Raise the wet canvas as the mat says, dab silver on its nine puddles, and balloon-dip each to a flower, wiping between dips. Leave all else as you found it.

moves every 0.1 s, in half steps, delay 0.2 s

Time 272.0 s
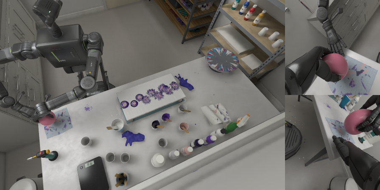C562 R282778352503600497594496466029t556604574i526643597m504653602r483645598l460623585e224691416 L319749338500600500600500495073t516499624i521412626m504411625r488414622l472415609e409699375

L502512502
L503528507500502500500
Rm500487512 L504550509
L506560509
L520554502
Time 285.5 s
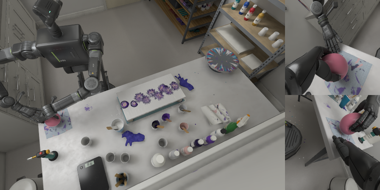C562 R282778352503600497594496466029t556604574i526643597m505653602r483645598l460623585e224692416 L323756339500600500600500494072t516498624i521412626m504411625r488414622l472415609e414702375

L552520486
L582510478
L597504475e569500504
L599492475
L591476476
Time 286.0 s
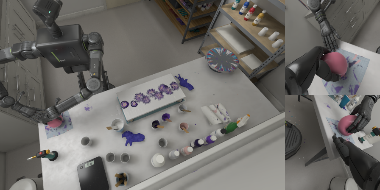C562 R282778352503600497594496466029t556604574i526643597m504653602r483645598l460623585e224691416 L330761337499600500600501495072t516498624i521412625m504411625r488414622l472415609e415706376

L573448482500498498500
L561424490500496498500
L567420504500488498500e572454507
Rm499488512 L591434515500478498500e599460523
L621454527500468500500e628468545
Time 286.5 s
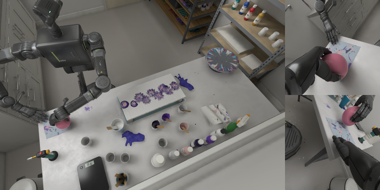C562 R282778352503600497594496466029t556604574i526643597m505653602r483645598l460623585e224691416 L348751333500600499600500496072t516498624i521412626m504411625r488414622l472415609e431702377

L640464535500462500500e640476566
Rm499488511 L651474539502458500500e640476582
L649476539502458500500e626478591
L650474537502458500500e616476601
L650474537502458500500e606478612
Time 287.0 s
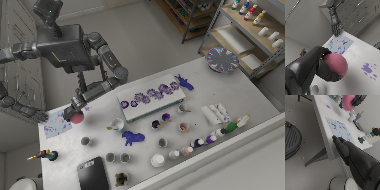C562 R282778352503600497594496466029t556604574i526643597m504653603r483645598l460623585e224691416 L378741340500600499597500525072t516498624i521412626m504411625r488414622l472415609e460694389

L650474537500458500500e592478617
L649476539500458500500e579478622
L649474539502456500500e566478626
L647476539502458500500e551478621
L648476537502458498500e540478621
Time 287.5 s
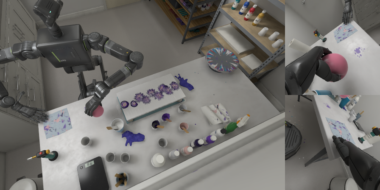C562 R282778352503600497594496466029t556604574i526643597m504653602r483645598l460623585e224692416 L417735350499600499580501560072t516498624i521412626m504411625r488414622l472415609e488688422

Rm499489511 L648476537502458498500
L650474535500456498500
L650476537500458500500
Rm500489511 L646476536500458500500
L640476535502460500500
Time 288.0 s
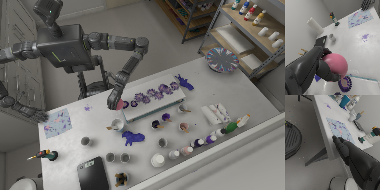C562 R282778352503600497594496466029t556604574i526643597m504653602r483645598l460623585e224692416 L449730358500600499557501582072t516498624i521412626m504411625r488414622l472415609e494684445

L613480527502468498500
L578486518500478498500
L540492506500488498500
hold
Rm501489510 L501500496
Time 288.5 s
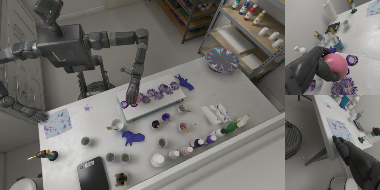C562 R282778353503600497594497466029t556604574i526643597m504653602r483645598l460623585e224692416 L476725365500600499534501594072t516498624i521412626m504411625r488414622l472415609e494681463

hold
hold
hold
Rm501489511
L496500497
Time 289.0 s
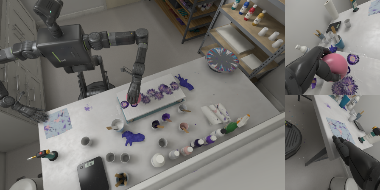C562 R282778352503600497594497466029t556604574i526643597m504653602r483645598l460623585e224692416 L477725365500600500533500595072t516498624i521412626m504411625r488414622l472415609e494681464

hold
hold
hold
L498512498
L499528496
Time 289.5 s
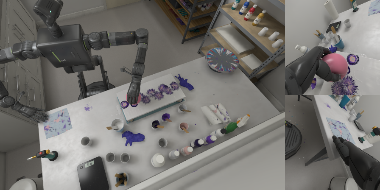C562 R282778353503600497594497466029t556604574i526643597m504653602r483645598l460623585e224692416 L477725365500600500533500595072t516498624i521412626m504411625r488414622l472415609e494681464

L498550498
L498564498
Rm502489512 L498568498
L498560498
L498546498
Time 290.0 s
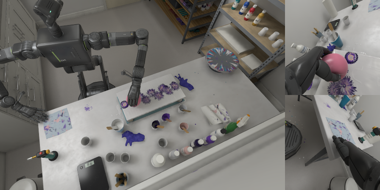C562 R282778353503600497594497466029t556604574i526643597m504653602r483645598l460623585e224692416 L476735365500600500533500595072t516498624i521412626m504411625r488414622l472415609e494682463

Rm501489511 L498532498
L498514498
Rm501489510 L500498498r500503500
L500478498
L500460498
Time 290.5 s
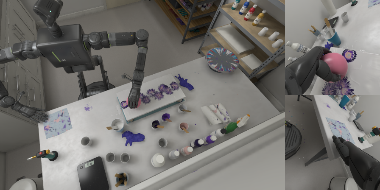C562 R282778352503600497594496466029t556604574i526643597m505653602r483645598l460623585e224692416 L476743364500600499533501595072t516499624i521412626m504411625r488414622l472415609e494683463

L496440497
L489430496500502500500
L461438492500510500500
L427460487502518500500
L388488481502526500500
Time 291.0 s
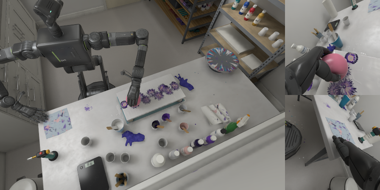C562 R282778352503600497594497466029t556604574i526643597m505653602r483645598l460623585e224692416 L475731364500600499533500594072t516499624i521412626m504411625r488415622l472415609e494682463

L364508474500532500500e502510431
L350518473500534500500e500508420
L350520473500534500500
L350520475500536500500
L352522474500536502500
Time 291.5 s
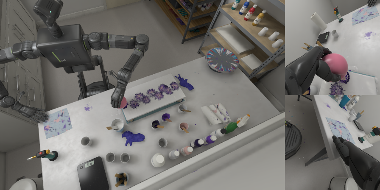C562 R282778352503600497594497466029t556604574i526643597m505653602r483645598l460623585e224692416 L447730360500600500554500584072t516499624i521412626m504411625r488415622l472415609e495684451

Rm501490511 L352520474500536502500
L348522475500536500500e458516377
L350520475500534500500
L352520474500534500500
Rm500489510 L352520474500534502500
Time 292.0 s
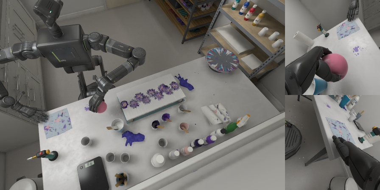C562 R282778352503600497594496466029t556604574i526643597m505654602r483645598l460623585e224691416 L407736353501600500578500562072t516499624i521412626m504411625r488415622l472415609e486688418

Rm500490510 L350522475500536502500
Rm500489510 L354520476500534502500e397514393
L352520476498536500500
Rm499489511 L352518476498536500500
L351520478500536502500
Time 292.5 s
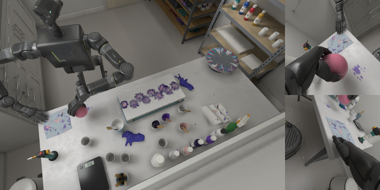C562 R282778352503600497594496466029t556604574i526643597m505654601r483645598l460623585e224691416 L376741348500600501592500540072t516499624i521412626m504411625r488415622l472415609e469693396

L351520478500534502500
L354520476500534502500e356516446
Rm499488512 L354520476498534502500
L364518478498532502500
L389514483498526502500
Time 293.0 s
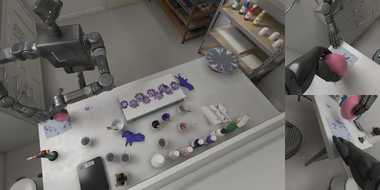C562 R282779352503600497594497466029t556604574i526643597m505654601r483645598l460623585e224692416 L340746342500600501599500512072t516499624i521412626m504411625r488415622l472415609e437697378

Rm499487512 L423508488500518502500
L463504492500510502500
L488500498
Rm499487512 L500498498498500500500
hold
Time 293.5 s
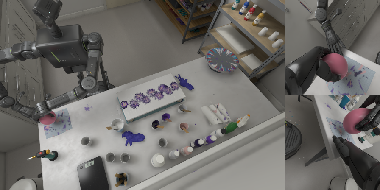C562 R282778352503600498594496466029t556604574i526643597m504654601r483645598l460623585e224692416 L319749339500600501600500495072t516499624i521412626m504411625r488415622l472415609e410700375

Rm499488512
L502500500
L502510500
L502526500
Rm500487513 L502546498
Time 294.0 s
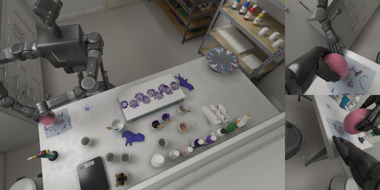C562 R282778352503600497594496466029t556604574i526643597m504654601r483645598l460623585e224691416 L319749339500600500600500495072t516499624i521412626m504411625r488415622l472415609e409700375

L502560498e490526508
L517556495
L535540491
L563520482
L584508479
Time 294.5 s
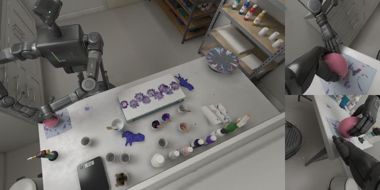C562 R282778352503600497594496466029t556604574i526643597m504654602r483645598l460623585e224691416 L320760339500600500600500495072t516499624i521412626m504411625r488415622l472415609e409705376

L597502475
L597498475
L571482482
L537468491e523476497
L478464506e486472491
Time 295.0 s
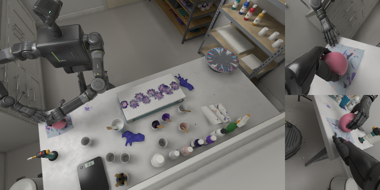C562 R282778352503600497594496466029t556604574i526643597m504654602r483645598l460623585e224692416 L340760333499600500600501495072t516498624i521411625m504410625r488414622l472415609e424707377

L431472518e449478488
L396486528e422490490
L396502530e417498495
L424520523e434508501
L461534512e460518504
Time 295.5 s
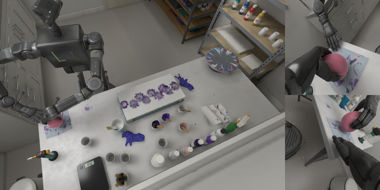C562 R282778352503600497594496466029t556604574i526643597m505654602r483645598l460623585e224692416 L325756337500600500600500495072t516498624i521412626m504411625r488415622l472415609e414703376

L507534497e497518505
Rm499486513 L541524490
L573512480
L593506476
L599496474
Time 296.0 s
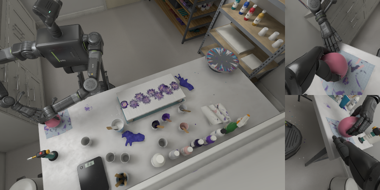C562 R282778352503600497594496466029t556604574i526643597m504653602r483645598l460623585e224692416 L324761337500600500600500495072t516498624i521412626m504411625r488415622l472415609e411706376

L595484475
L577458481e555474499
L562432488500498498500e550460496
Rm500487512 L563420501500492498500e565454503
L579426512500482500500e589462516
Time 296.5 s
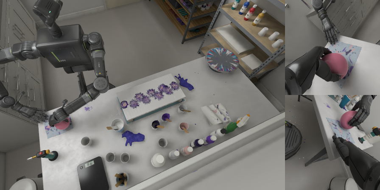C562 R282778352503600497594496466029t556604574i526643597m504653602r483645598l460623585e224692416 L345755332500600500600500495072t516498624i521412626m504411625r488415622l472415609e429703377

L609442527500472500500e621468535
L632458535500464500500e636476555
L644468542502458500500e640478574
L646470542502456500500e633478589
L644472542502456500500e623476599
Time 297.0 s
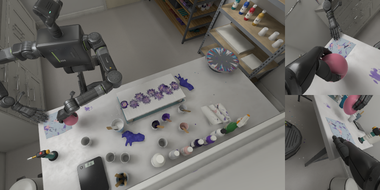C562 R282778352503600497594496466029t556604574i526643597m505653602r483645598l460623585e224692416 L371742338500600499598500519072t516498624i521412626m504411625r488415622l472415609e457696387

L644472542500458500500e611476607
L644470542500458500500e599476614
L646470542502458498500e586476620
Rm499488512 L646470542502458498500e574474626
L644472542502458500500e560472627
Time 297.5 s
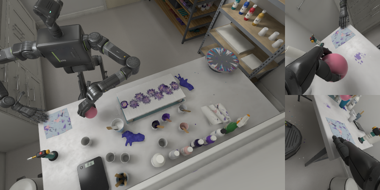C562 R282778352503600497594496466029t556604574i526643597m504653602r483645598l460623585e224692416 L406735348500600499585501552072t516498624i521412626m504411625r488415622l472415609e483690413

L647472540500458500500
L645472540500458500500
L643472540502458498500
L637474538502458498500
Rm500488512 L614478532502466498500
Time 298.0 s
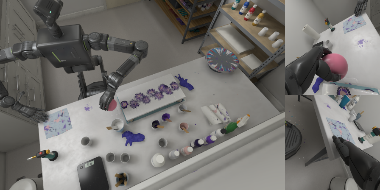C562 R282778352503600497594496466029t556604574i526643597m504653602r483645598l460623585e224692416 L437729357500600499565501576072t516498624i521412626m504411625r488415622l472415609e493686438

Rm501488512 L581484523500476500500
L543490511500488500500
hold
hold
hold
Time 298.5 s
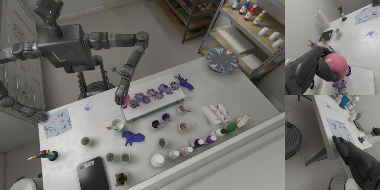C562 R282778353503600497594496466029t556604574i526643597m504653602r483645598l460623585e224692416 L458725363500600499547501588072t516498624i521412626m504411625r488415622l472415609e495682457

L499512496
Rm501488511 L499528496
L499550496
L497564495
L498568498
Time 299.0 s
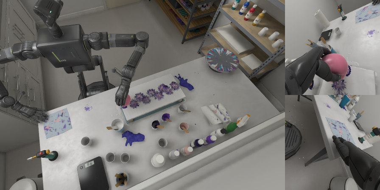C562 R282778352503600497594496466029t556604574i526643597m504653602r483645598l460623585e224692416 L458728363500600499547500588072t516498624i521412626m504411625r488415622l472415609e495683457

L498562498
L500546498
L498532498
hold
Rm501489511 L500500500
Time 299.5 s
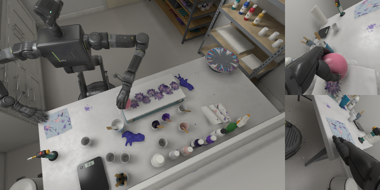C562 R282778352503600497594497466029t556604574i526643597m504653602r483645598l460623585e224692416 L458742363500600499547501588072t516499624i521412626m504411625r488415622l472415609e495685456

L500480500
L500462500
L498444498
L493432496500502500500
L469438492500508500500
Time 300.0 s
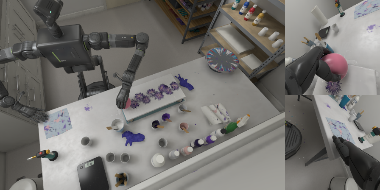C562 R282778352503600497594497466029t556604574i526643597m504653602r483645598l460623585e224692416 L457739363500600500547500588072t516499624i521412626m504411625r488415622l472415609e495685456

L437454487502514500500e500494459
L398484481502524500500
L372506476500530500500
L356522474500534500500
L353524472500534500500
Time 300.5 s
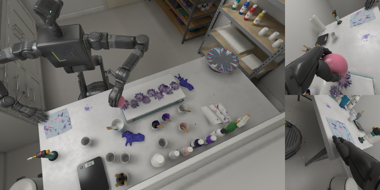C562 R282778353502600497594497466029t556604574i526643597m504653602r483645598l460623585e224692416 L444728360500600500557500582072t516499624i521412626m504411625r488415622l472415609e495683450

L353522472500534500500e466520379
L355524472500534500500e456518379
L354522474500534500500e442518376
L354522474500534502500e431522380
L354524474500534502500e420524383
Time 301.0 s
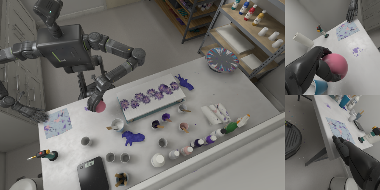C562 R282778352503600497594497466029t556604574i526643597m505654602r483645598l460623585e224692416 L406735354501600500579499561072t516499624i521412626m504411625r488415622l472415609e485689417

L352524474500534502500e408522389
L354522474500534500500
Rm500488512 L356522474498534500500
L356522476498534502500
L354524476498536502500
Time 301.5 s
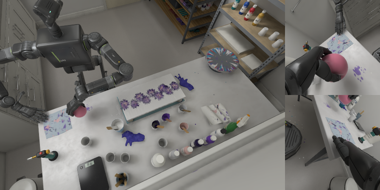C562 R282778352503600497594496466029t556604574i526643597m505654601r483645598l460623585e224692416 L371740348501600501593499537072t516499624i521412626m504411625r488415622l472415609e462694391

L354522474500536502500e362516435
L356522474500534502500e354510445
L358522475500534502500
Rm499487513 L366520476498532502500
L391516482498526502500
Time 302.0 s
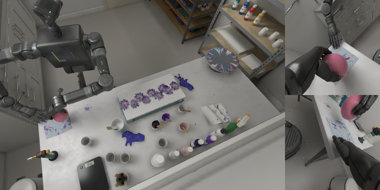C562 R282778352503600497594496466029t556604574i526643597m505654601r483645598l460623585e224692416 L336746342500600501600500508072t516499624i521412626m504411625r488415622l472415609e429699376

L425510489498518500500
L463504492
Rm499486513
L502498498500500502500
L504498501
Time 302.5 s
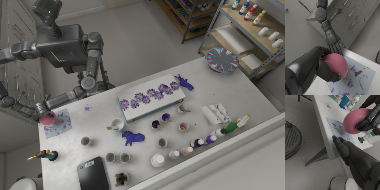C562 R282778352503600497594496466029t556604574i526643597m505654602r483645598l460623585e224692416 L319749339501600500600499495072t516499624i521412626m504411625r488415622l472415609e409700375

hold
hold
L502512500
L502526500
L502548500
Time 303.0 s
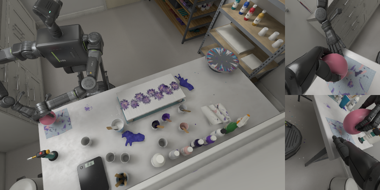C562 R282778352503600497594496466029t556604574i526643597m504653602r483645598l460623585e224692416 L319749339500600500600500495072t516499624i521412626m504411625r488415622l472415609e409701375

L502558498
L517556495
L535538491e522516504
L565520483e547506501
L584508479e561502502
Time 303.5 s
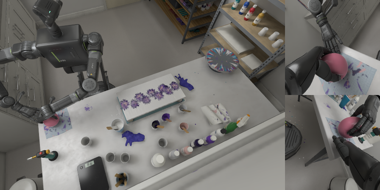C562 R282778352503600497594496466029t556604574i526643597m504653602r483645598l460623585e224692416 L320760339500600500600500495072t516499624i521412626m504411625r488415622l472415609e408707377

L597502473e569502504
L595496477e562498505
L569482484
Rm500487512 L532466492
L474464507
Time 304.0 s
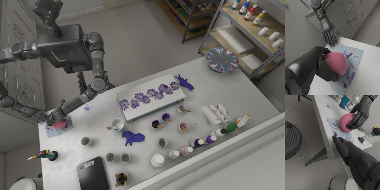C562 R282778352503600497594496466029t556604574i526643597m504653602r483645598l460623585e224692416 L340760333499600500600501495072t516498624i521411625m504410625r488414622l472415609e424707378

L427472520
Rm500488512 L396488530
L396504528
L426522522e437504499
L465534509
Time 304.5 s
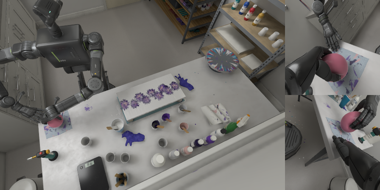C562 R282778352503600497594496466029t556604574i526643597m505654601r483645598l460623585e224692416 L327756337500600500600500495072t516498624i521412626m504411625r488415622l472415609e417705376

L515532497
L548522487
L578512479
L595506475
Rm500487513 L599494474
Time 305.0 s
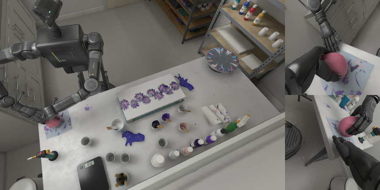C562 R282778352503600497594496466029t556604574i526643597m504654602r483645598l460623585e224692416 L327761337499600500600500495072t516498624i521412626m504411625r488415622l472415609e414707377

L593480476e565486503
L573452480500498498500e553468499
L557426481500494498500e544456495
R494502507 L552414474500480498500e544452497
R494494507m499487512 L561418460500464500500e551450500
